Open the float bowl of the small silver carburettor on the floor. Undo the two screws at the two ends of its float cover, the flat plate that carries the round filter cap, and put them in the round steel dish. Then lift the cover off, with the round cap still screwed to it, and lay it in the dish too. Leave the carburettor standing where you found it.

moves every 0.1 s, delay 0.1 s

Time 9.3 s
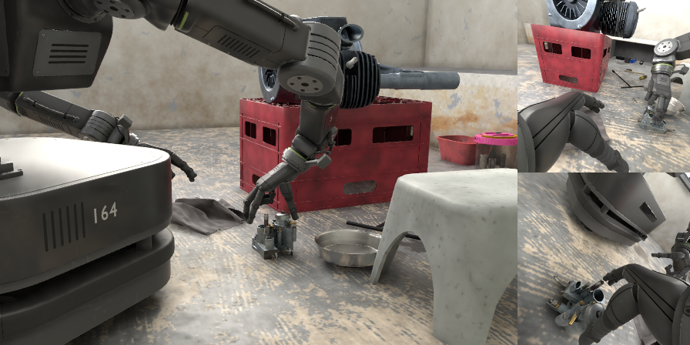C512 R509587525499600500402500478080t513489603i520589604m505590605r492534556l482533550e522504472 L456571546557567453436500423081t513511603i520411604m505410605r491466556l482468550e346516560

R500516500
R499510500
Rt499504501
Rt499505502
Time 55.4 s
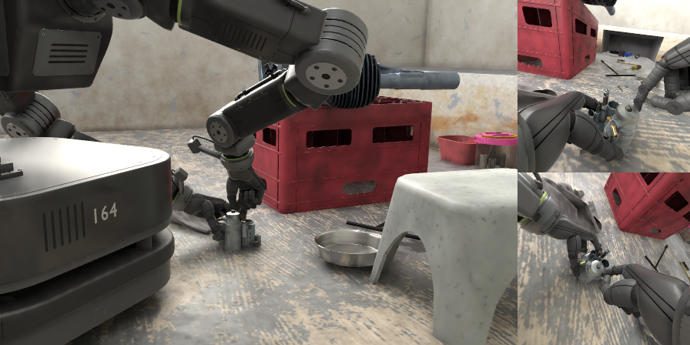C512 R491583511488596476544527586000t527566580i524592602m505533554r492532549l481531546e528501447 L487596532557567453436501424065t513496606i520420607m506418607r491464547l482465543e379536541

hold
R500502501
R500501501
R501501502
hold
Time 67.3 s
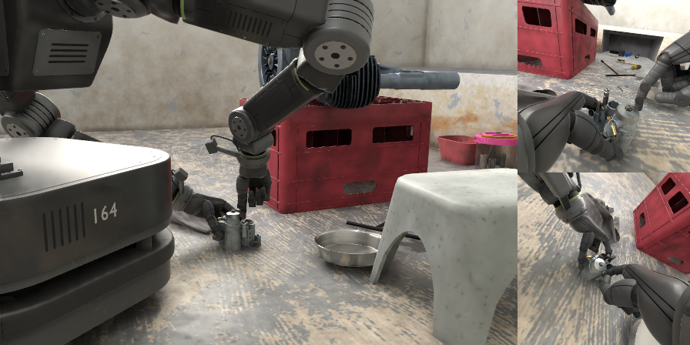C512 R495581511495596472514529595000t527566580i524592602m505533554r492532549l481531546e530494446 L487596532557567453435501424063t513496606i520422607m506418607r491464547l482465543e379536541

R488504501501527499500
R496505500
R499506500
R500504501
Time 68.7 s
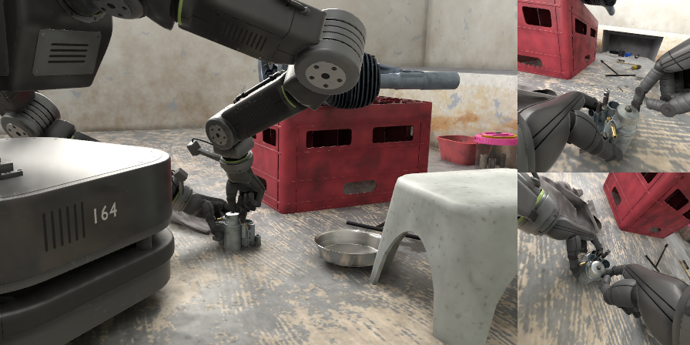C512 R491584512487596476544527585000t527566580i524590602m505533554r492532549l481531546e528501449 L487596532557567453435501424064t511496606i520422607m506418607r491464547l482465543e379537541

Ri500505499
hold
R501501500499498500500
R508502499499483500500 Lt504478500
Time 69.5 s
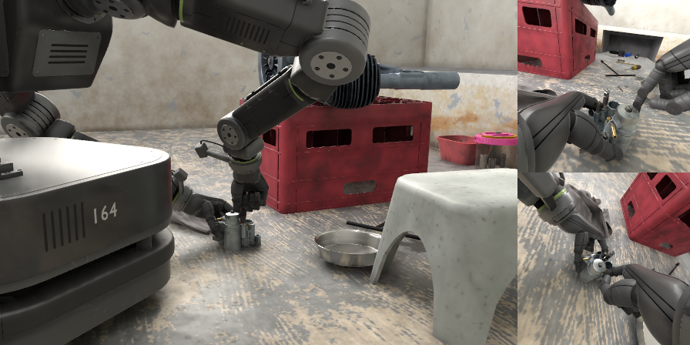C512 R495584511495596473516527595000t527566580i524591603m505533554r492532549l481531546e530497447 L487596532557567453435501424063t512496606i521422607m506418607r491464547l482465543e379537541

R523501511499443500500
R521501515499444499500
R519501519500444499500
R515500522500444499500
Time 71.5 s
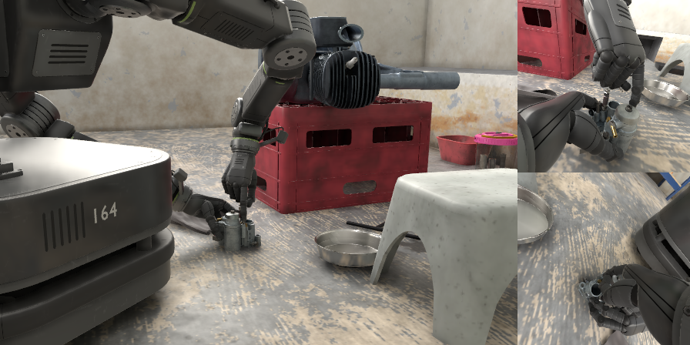C512 R496584539509596525468527409000t527566580i524593602m505533554r492532549l481531546e514494492 L487596532557567453435501424063t513496606i520422607m506418607r491464547l482465543e379537541

hold
R504496499501508499500
R508492498501518499500
R516491495501536500500
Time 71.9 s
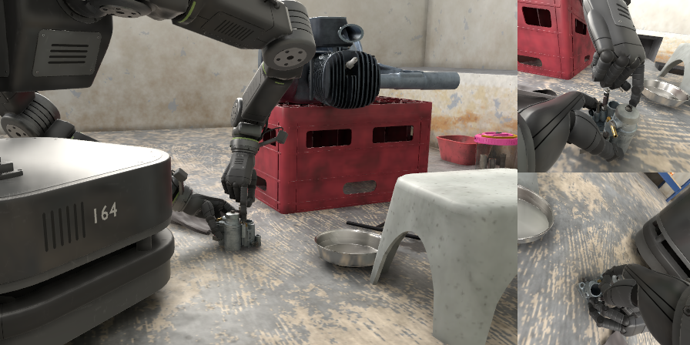C512 R496583539509596525467526409000t527566580i525592602m505533554r492532549l481531546e514494492 L487596532557567453435501424063t513496606i520422607m506418607r491464547l482465543e379537541

R521493491501551500500i500500499e518497475
R524496486501561500500i499499500e522497466
R522498481501565500500e523495462
R517499477500566500500e523495457
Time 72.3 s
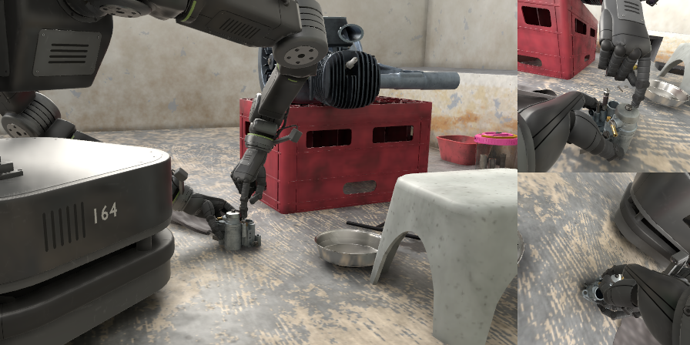C512 R503581536521596518427528438000t527566580i525593601m505533554r492532549l481531546e520492485 L487596532557567452435501424063t514496606i520422607m506418607r491464547l482465543e379536541

R513499474500567501500e522492453 Lt501478500i501513501
R508499472500567501500e520490452
R503499471501566500500e517488453
R496499471500566500500e513486459
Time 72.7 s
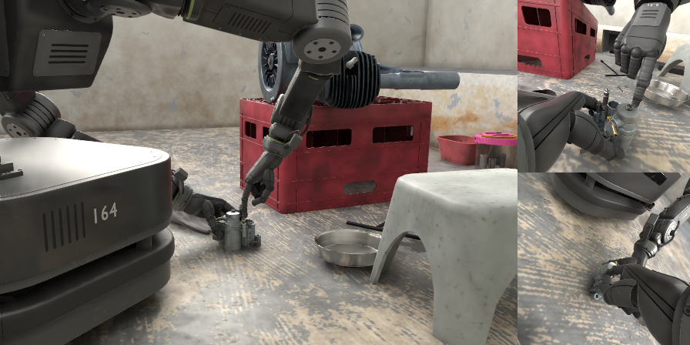C512 R508581527528596498404528508000t527566580i524593602m505533554r492532549l481531546e527490470 L487596532557567452435501424063t514496606i520422607m506418607r491464547l482465543e379536541

R490500472500566501500e510490458
R484499474500567501500e506504456
R479500477501567501500e502515457 Lt500478500
R476499483501567500500
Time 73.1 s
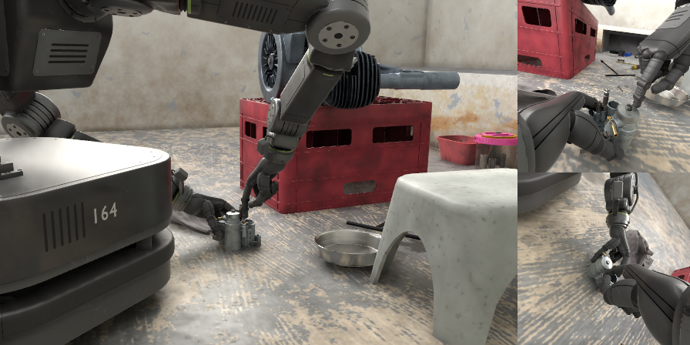C512 R506581517519596478437529572000t527566580i524593602m505533554r492532549l481531546e531487455 L487596532557567452435501424063t514496606i521422607m506418607r491464547l482465543e379536541

R474499488501567500500
R472500494501568500500
R473502498501564500500
R480504501502546499500
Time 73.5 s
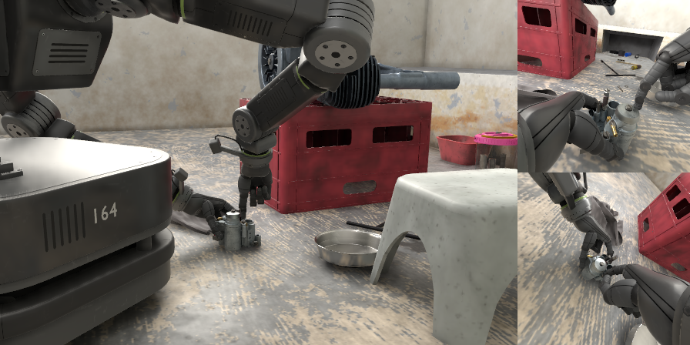C512 R496581511498596471507529596000t527566580i524593602m505533554r492532549l481531546e530495446 L487596532557567452435501424063t513496606i521422607m506418607r491464547l482465543e379536541

R489505501501524499500
R496506500
R499505500500502500500
R500503501
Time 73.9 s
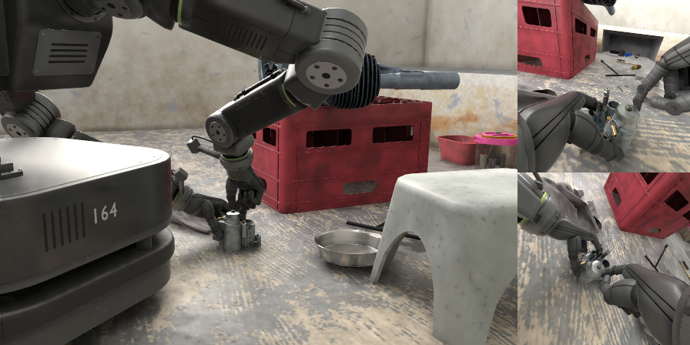C512 R491583511487596476544527585000t527566580i524593602m505533554r492532549l481531546e528501448 L487596532557567452435501424063t513496606i521422607m506418607r491464547l482465543e379536541

R501502502
R501501502
R501501502
hold
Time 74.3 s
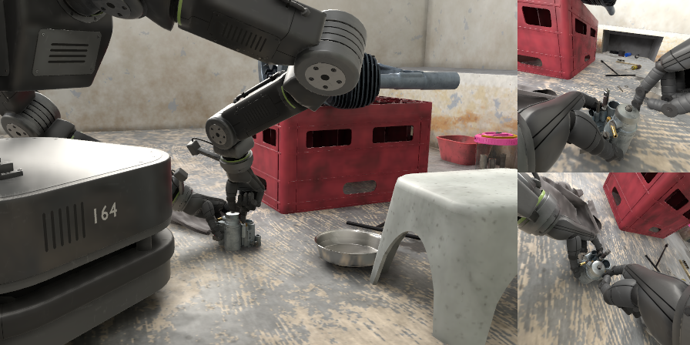C512 R491583512487596476544527585000t527566580i524591602m505533554r492532549l481531546e528501448 L487596532557567453435501424063t512496606i521422607m506418607r491464547l482465543e379536541

hold
R500502499
hold
Ri500504499
hold
Ri500504499
Ri500505498
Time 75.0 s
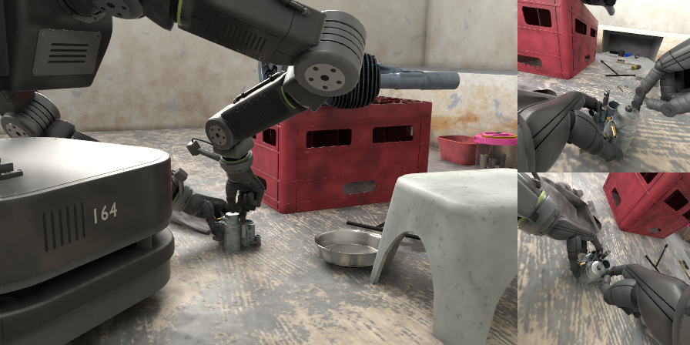C512 R491584512487596477544527586000t527566580i524590603m505533554r492532549l481531546e528502448 L487596532557567453435501424063t512496606i521422607m506418607r491464547l482465543e379537541

hold
R502501499499497500500
R509501499499482500500i501506498e504489499
R516501498498464500500e507480496
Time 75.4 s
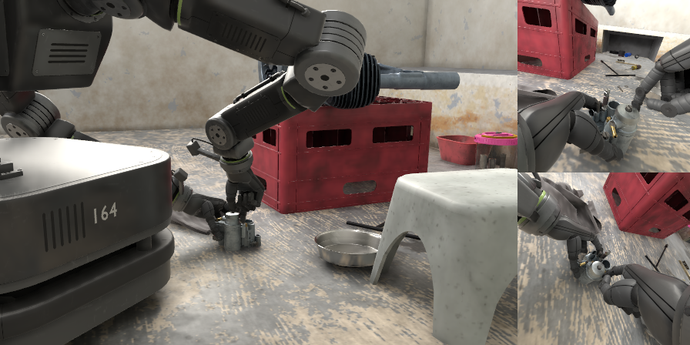C512 R491584512487596477544527586000t527566580i524591602m505533554r492532549l481531546e528502448 L487596532557567453435501424063t512496606i521422607m506418607r491464547l482465543e379536541

R522501500499451500500e507477498 Lt503478500
R524501503499445500500e506477504
R524501508499444500500i500506497e505477514
R523501512499444500500e503479525
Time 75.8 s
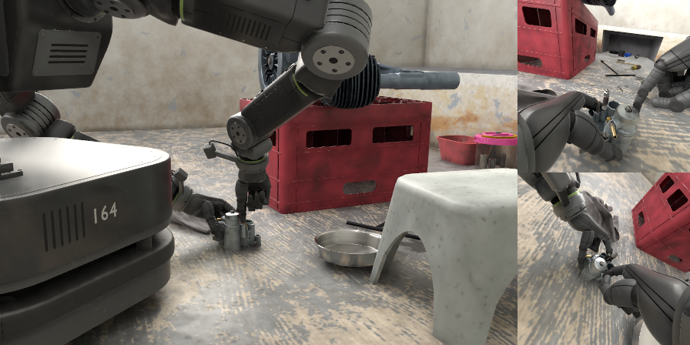C512 R497584512500596473499527596000t527566580i524592603m505533554r492532549l481531546e530495447 L487596532557567453435501424063t511496606i521422607m506418607r491464547l482465543e379537541

R521501516500444499500e501483531
R519501519500444499500 Lt505478500i499512501
R515501522500444499500
R511501523500444500500
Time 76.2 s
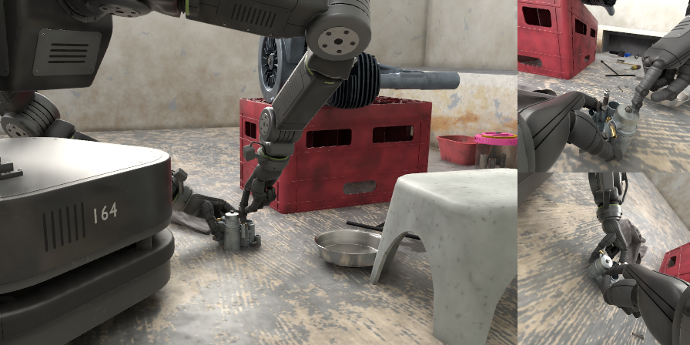C512 R505584516517596479440527575000t527566580i524593601m505533554r492532549l481531546e531489455 L487596532557567453435501424063t511496606i521422607m506418607r491464547l482465543e379537541

R506501525500444500500
R502501525500444500500
R498500525500444499500e485509542
R494500524500444499500e482508545
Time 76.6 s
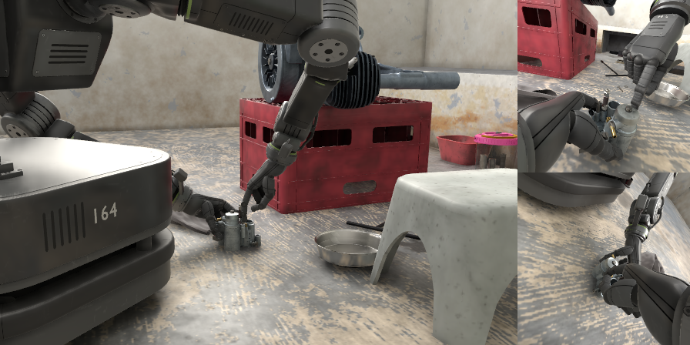C512 R508584525526596494407527524000t527566580i524594601m505533554r492532549l481531546e528492466 L487596532557567453435501424063t512495606i520422607m506418607r491464547l482465543e379537541

R490500524500444499500i501502500e480505544
R486501522500444499500e478505542
R483501519500443499500i501501500 L500500499499500501500
R480501516500443499500i501503499
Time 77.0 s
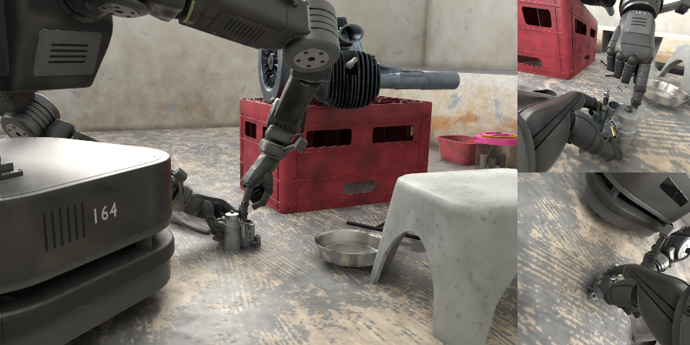C512 R506584533524596511411527462000t527566580i524594602m505533554r492532549l481531546e522494480 L487596532557567453435502424063t512495606i520422607m506418607r491464547l482465543e379537541

R478501512501444499500
R478501509501447499500e483498526
R484501505501462499500i501502499e489497517
R491502502500479499500i501502498
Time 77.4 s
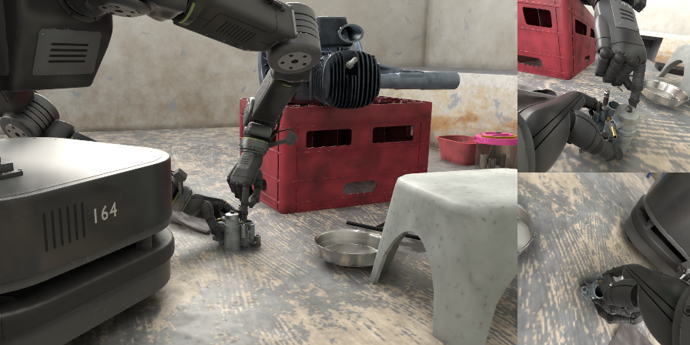C512 R498584538513596524453527416000t527566580i524593602m505533554r492532549l481531546e516495489 L487596532558567453435502424063t512496606i520422607m506418607r491464547l482465543e379537540

Ri500501499
Ri501502498
Ri501501499
R501500500501501500500
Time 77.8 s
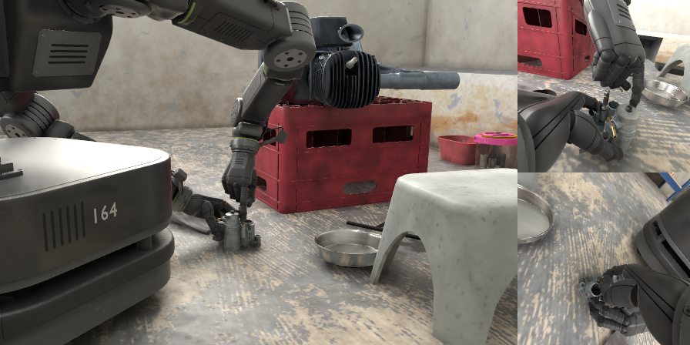C512 R496584539509596525469527409000t527566580i524594601m505533554r492532549l481531546e514494492 L487596532558567453435502424063t512496606i520422607m506418607r491464547l482465543e379537541

R503496499501508500500
R508492498501517500500i501500500
R515491494501535500500
R521492491501551500500i500499501e518497475
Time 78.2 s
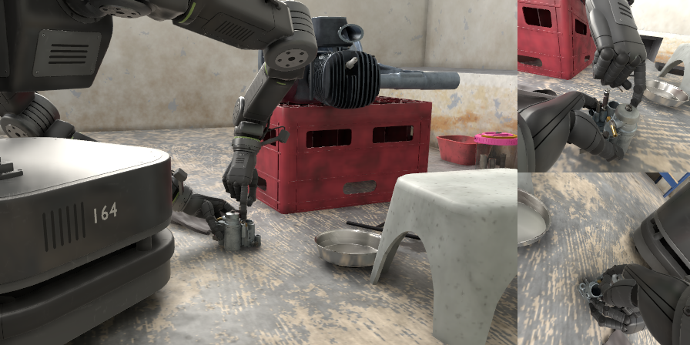C512 R497583538511596525462527412000t527566580i525594601m505533554r492532549l481531546e515494491 L487596532557567453435501424063t514495606i520422607m506418607r491464547l482465543e379537541

R523496486501562500500i499499501e521498468
R522498482500565500500e522496462
R517499477500566500500e523494456
R513499474500566500500i500499500e522492453
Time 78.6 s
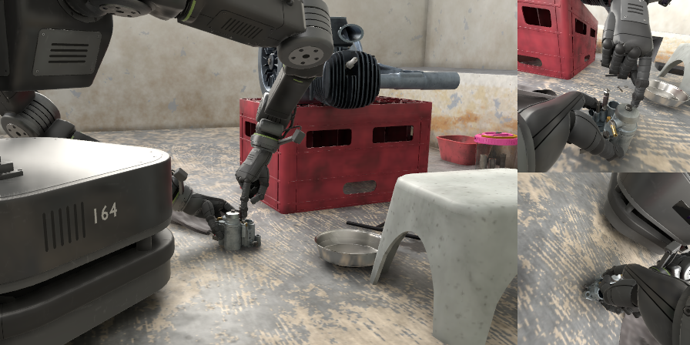C512 R505581534524596514416528453000t527566580i524593602m505533554r492532549l481531546e522493481 L487596532557567452435501424063t514495606i520422607m506418607r491464547l482465543e379536541

R508499472500567500500e520489451
R503500471500567501500e516489454
R496499471501567501500
R490499472501566501500
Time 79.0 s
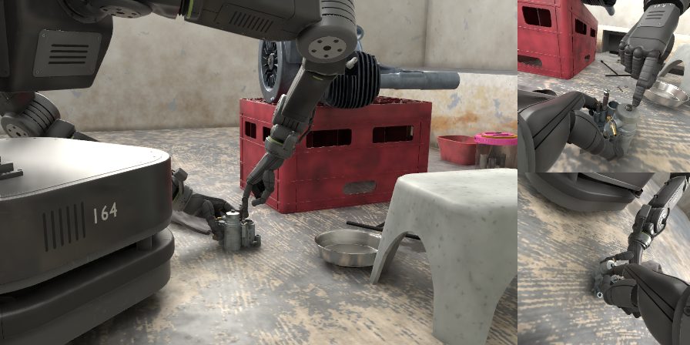C512 R508581524528596492408529526000t527566580i524592602m505533554r492532549l481531546e529490465 L487596532557567452435501424063t514495606i520422607m506418607r491464547l482465543e379537541

R484499474500565501500e506500460
R480500477500565501500
R477499482500565501500 Lt501479500i501513502
R474499487501566500500
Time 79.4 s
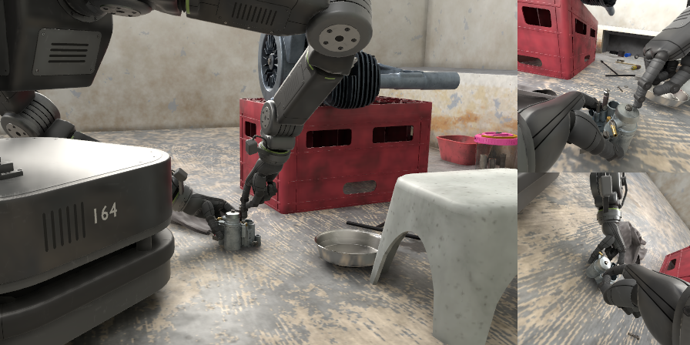C512 R504581515514596475452529583000t527566580i524592602m505533554r492532549l481531546e531488452 L487596532557567452435501424063t514495606i520422607m506418607r491464547l482465543e379537541

R472500494501567500500
R472502498501565499500
R480504501502548499500 Lt501478500i499516501m498523497
R489505501501527499500
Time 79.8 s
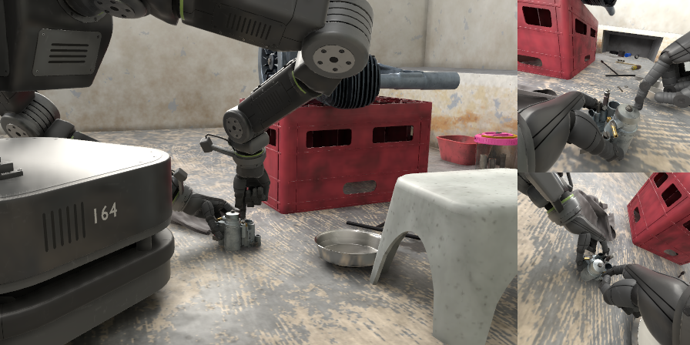C512 R494581511493596472523529593000t527566580i524592602m505533554r492532549l481531546e530496447 L487596532557567452435501424064t513496606i521420607m506418607r491464547l482465543e379537541

R496505501e498505507
R499505501
R500503501
R501502501
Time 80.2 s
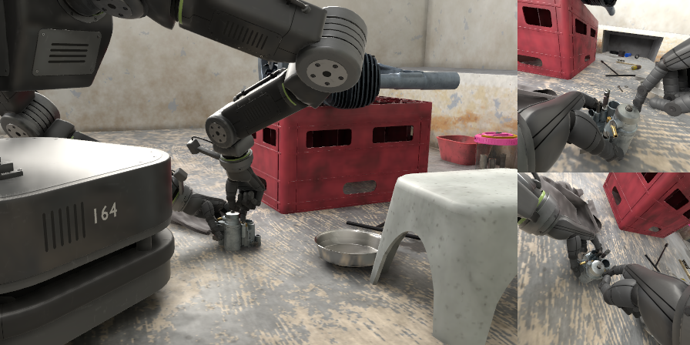C512 R491583512487596475544528585000t527566580i524592602m505533554r492532549l481531546e528500449 L487596532557567453435501424063t513496606i520422607m506418607r491464547l482465543e379537541

R501501501 Li500513501
R501501502
hold
R500502501
R500502499
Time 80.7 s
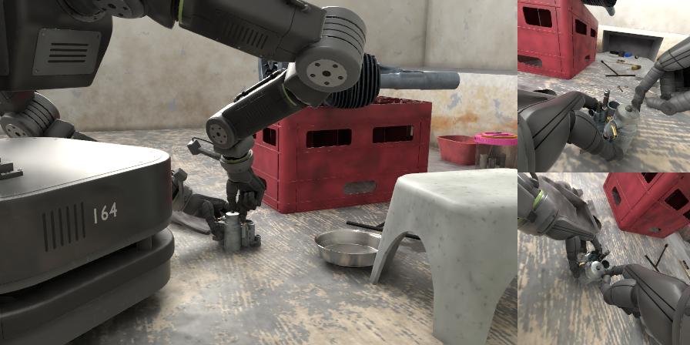C512 R491583512487596476544527585000t527566580i524590603m505533554r492532549l481531546e528500449 L487596532558567453436501424063t513496606i521422607m506418607r491464547l482465543e379537541

Ri500504499
Ri500505499
hold
R500502499i500505498
Ri500505498
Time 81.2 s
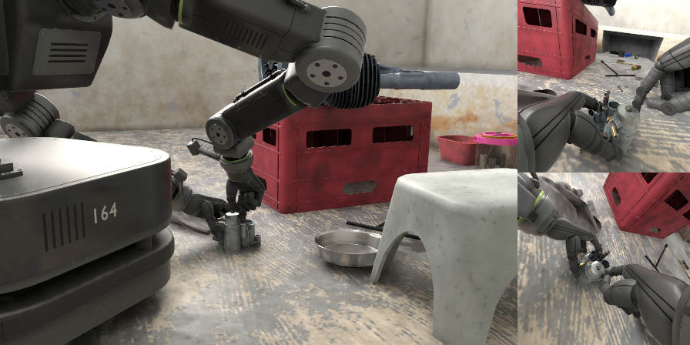C512 R491583512487596476544527586000t527566580i524590603m505533554r492532549l481531546e528500449 L487596532558567453436501424063t512496606i521422607m506418607r491464547l482465543e379537541

hold
R501502500499498500500i500506498
R507501499499483500500
R515501498499466500500i500507497
R522502500499452500500i501507497
R524501503499446500500i501507497e507475504
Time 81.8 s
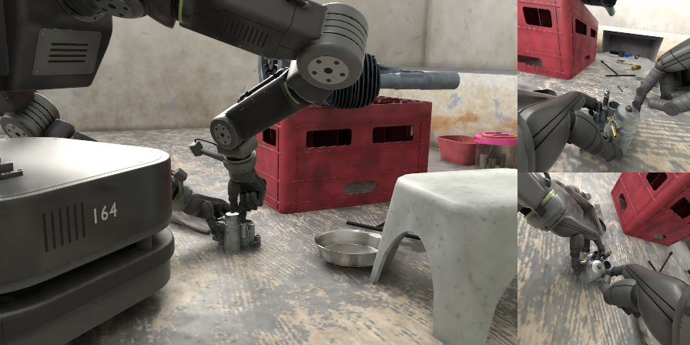C512 R493583512492596474530527591000t527566580i523591603m505533554r492532549l481531546e529498448 L487596532558567453436501424063t512496606i521422607m506418607r491464547l482465543e379537541

R524501507499444500500i501507497
R523501511499444500500
R521501515500444500500
R519501519500444500500 Lt504478500
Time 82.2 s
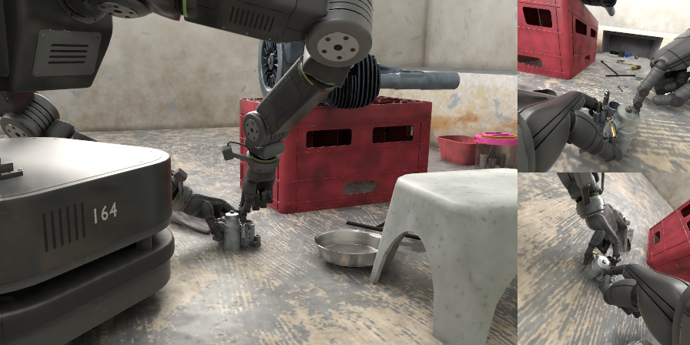C512 R501584513509596474469528591000t527566580i524593602m505533554r492532549l481531546e531490450 L487596532558567453436501424063t511496606i521422607m506418607r491464547l482465543e379537541

R515501522500444499500i501505498
R511500524500444499500
R506500525500444499500 L501500499
R502501525500444500500i500503499e487512539 Lt505478500m497523497
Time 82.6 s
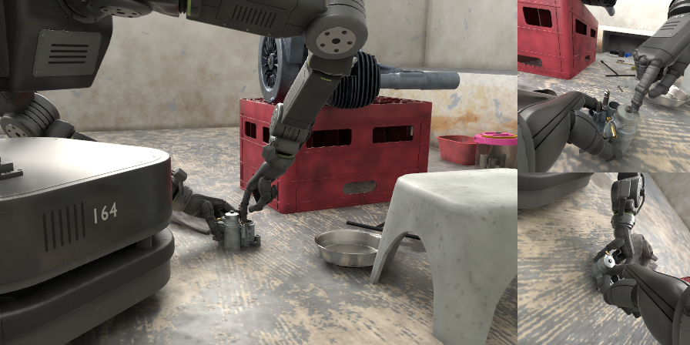C512 R507584520523596485420527554000t527566580i525595601m505533554r492532549l481531546e530489460 L487596532558567453435501424063t511496606i521422607m506418607r491464547l482465543e379537541

R498501525499444500500i500502499e484510542
R494501525500444499500i500502500e482509544
R490501523500444499500i500501500e480508542
R486501522500443499500e479506539
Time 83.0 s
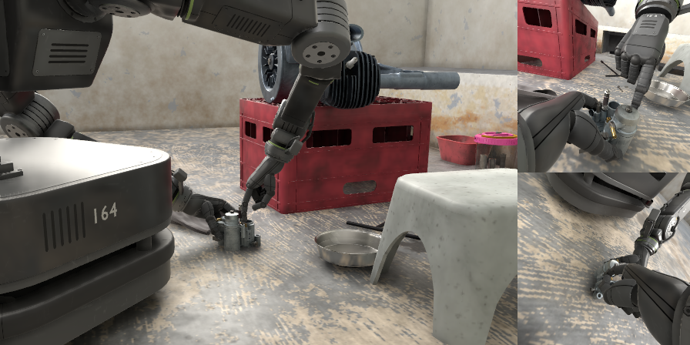C512 R508584529527596502404527494000t527566580i524595601m505533554r492532549l481531546e525493473 L487596532558567453435502424063t512496606i521422607m506418607r491464547l482465543e379537541

R483501519500443499500i500500499e478505538
R481501516500443499500i501501499e479503534
R479501513501444499500e480500531
R478501509501446499500 Lt505478500i499513501
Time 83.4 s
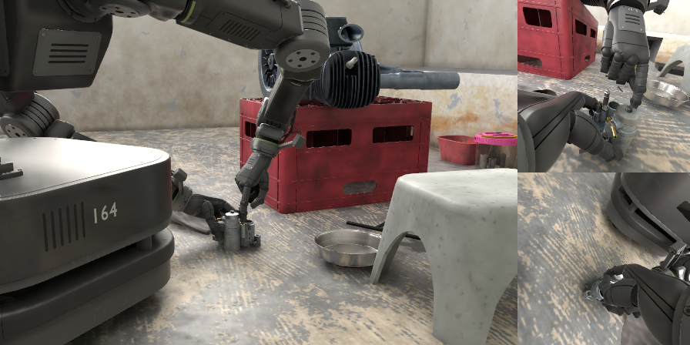C512 R502584536520596518428527436000t527566580i523594601m505533554r492532549l481531546e519494485 L487596532558567453435502424063t512496606i521422607m506418607r491464547l482465543e379537541

R483501506501460499500
Ri502501500
R496501501
Ri502500500
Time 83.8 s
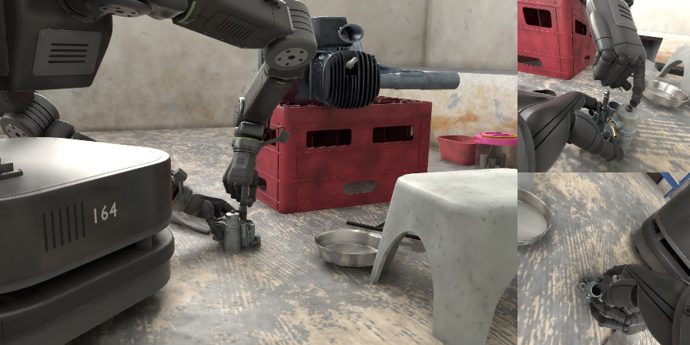C512 R496583539509596525467527410000t527566580i524594601m505533554r492532549l481531546e514494492 L487596532558567453435502424063t513496606i520422607m506418607r491464547l482465543e379537541

hold
hold
R503497499501506500500i501500500
R507493498501516500500
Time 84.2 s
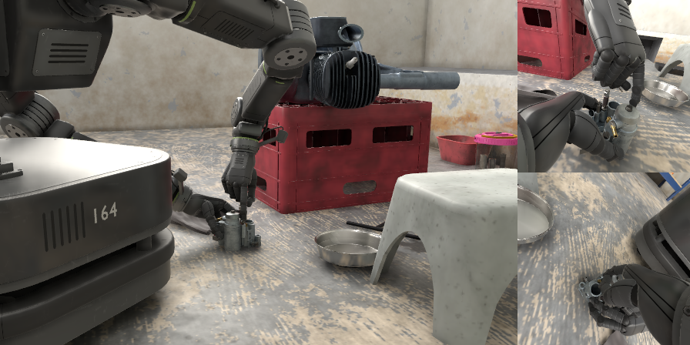C512 R496583539509596525468527409000t527566580i524593602m505533554r492532549l481531546e514494492 L487596532558567453435502424063t514496606i520422607m506418607r491464547l482465543e379537541

R514491495501533500500i501500500
R520493492501549500500e517497477
R523496486500561500500i499499500e521497469 Lt501478500i500513501
R522498482500565500500e522496463
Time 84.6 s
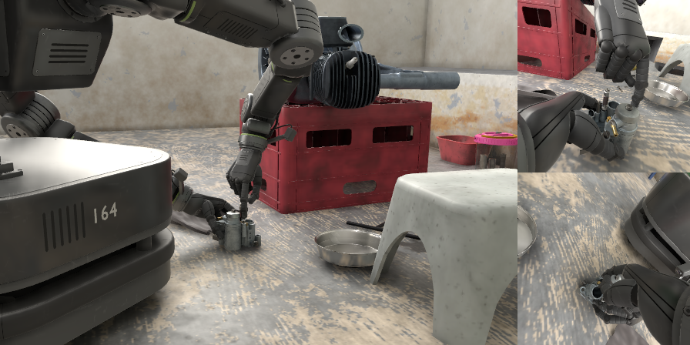C512 R500581537517596522442528424000t527566580i525593602m505533554r492532549l481531546e518493487 L487596532557567452435501424063t515496606i520422607m505419607r491464547l482465543e379537541

R518499477500566500500e523495457
R514499475500567500500e522492453 Lt500478500i501513501
R509499472500567500500e520491452
R503499471501567501500e517489454
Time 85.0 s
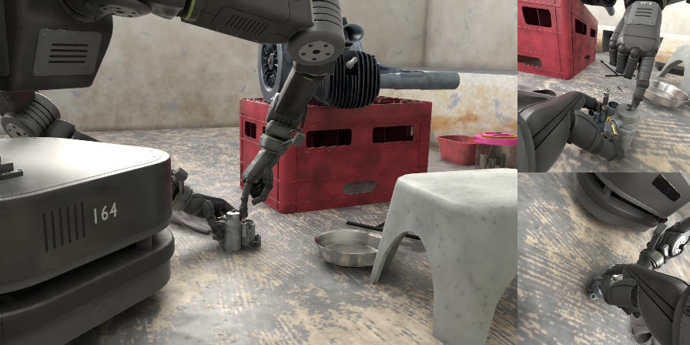C512 R507581530528596504405528486000t527566580i524592602m505533554r492532549l481531546e525491474 L487596532557567452435501424063t514496606i520422607m505419607r491464547l482465543e379537541

R497499471501566501500
R491499472501566501500 Lt499478500m499522497
R484499474500566501500e506502459
R479500476500567501500e502514458
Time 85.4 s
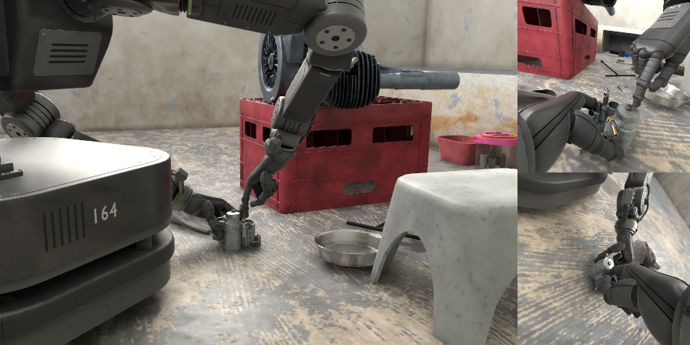C512 R507581519523596483423529558000t527566580i524592602m505533554r492532549l481531546e531486459 L487596532557567452435501424063t514496606i520422607m506419607r491464547l482465543e379537541

R476500481500567501500
R475499487501568500500
R473500494501568500500
R472502498502565499500
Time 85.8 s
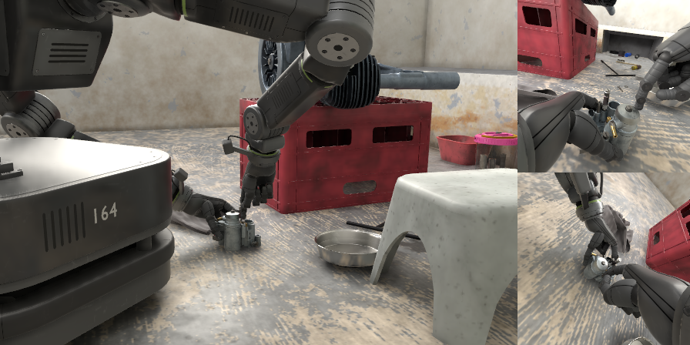C512 R499581512504596471486529595000t527566580i524592602m505533554r492532549l481531546e531492447 L487596532557567452436501424063t512496606i521422607m506419607r491464547l482465543e379536541

R479503501502548499500
R488505501
R496505501
R499506500
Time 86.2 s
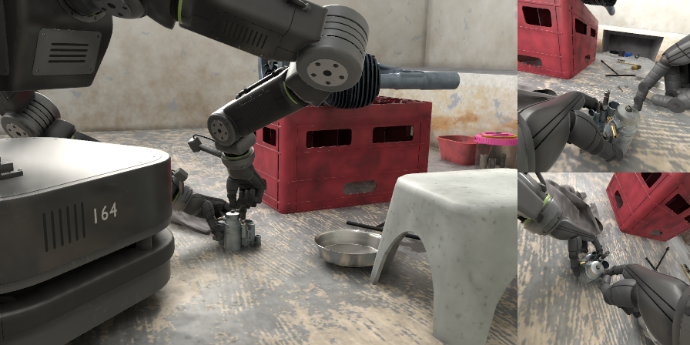C512 R491582511488596476543527586000t527566580i524592602m505533554r492532549l481531546e528500447 L487596532557567453436501424063t512496606i521422607m506419607r491464547l482465543e379536541

R500504501
R500502501
R501501502
R501501502499500500500 Lt503478500
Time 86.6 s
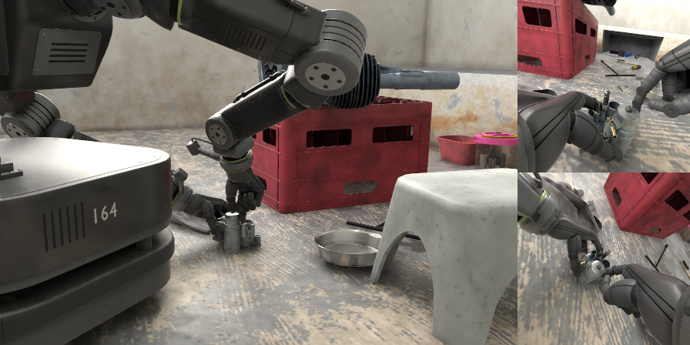C512 R491583512488596476544527586000t527566580i524591602m505533554r492532549l481531546e528501448 L487596532557567453436501424063t511496606i521422607m506418607r491464547l482465543e379537541

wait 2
Ri500504499
R500502499
Ri501505499 Lt504478500i499512501
hold
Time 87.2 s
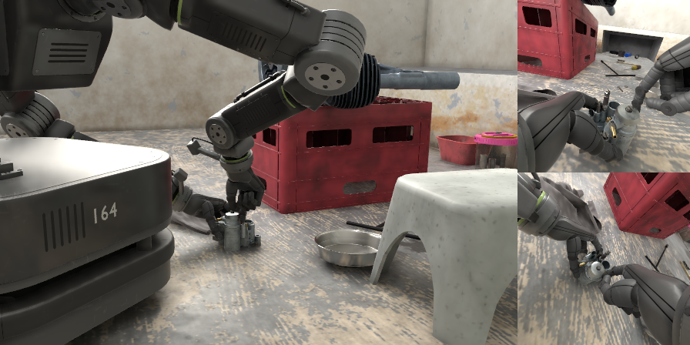C512 R491583512487596476544527586000t527566580i524589603m505533554r492532549l481531546e528501448 L487596532557567453435501424063t512496606i521422607m506418607r491464547l482465543e379537541

Ri501506498
Ri501505498
Ri501507497
R501502499499498500500i501505498
R508502499499484500500i501506498e504490499
R515501498499466500500i501506497
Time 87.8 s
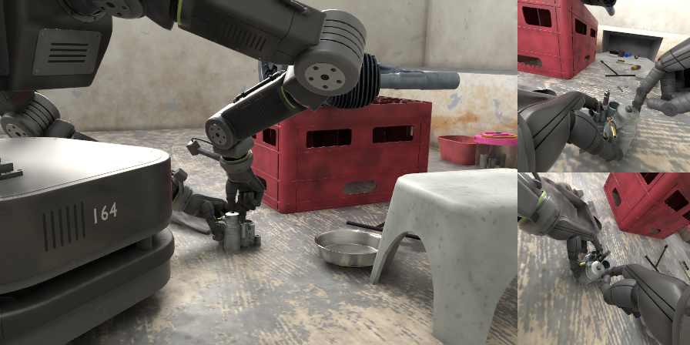C512 R491583512488596476544527586000t527566580i524590603m505533554r492532549l481531546e528501448 L487596532557567453435501424063t512496606i521422607m506418607r491464547l482465543e379537541

R522501500498452500500
R524501503498446500500
R524501507499444500500i501507497
R523501511500444500500e504477522
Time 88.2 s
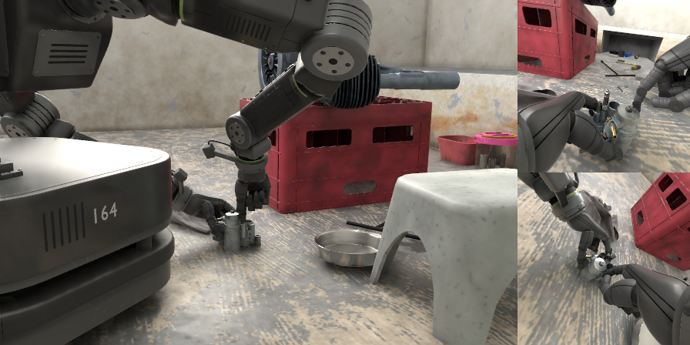C512 R497583512500596472501528596000t527566580i524591602m505533554r492532549l481531546e530495447 L487596532557567453435501424063t512496606i520422607m506418607r491464547l482465543e379537541

R521501515500444500500 Lt505478500m497523497
R519501519500444499500
R515501522500444499500
R511501523499444499500
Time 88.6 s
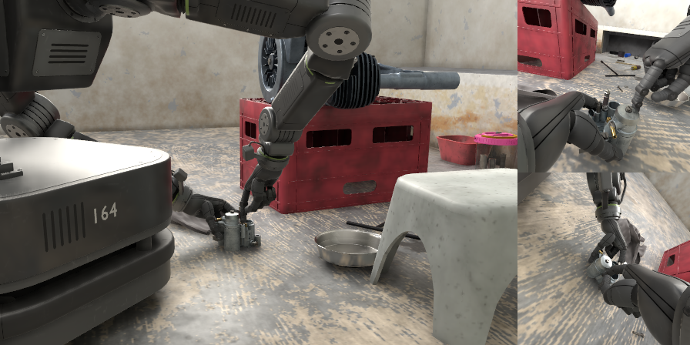C512 R505584516516596478442527577000t527566580i525593601m505533554r492532549l481531546e531489454 L487596532558567453435502424063t512496606i520422607m506418607r491464547l482465543e379537541

R507501525499444500500i500504499
R503501525499444500500
R498501525500444500500i500504499e485510542
R494501524500444499500i499502499e483507542
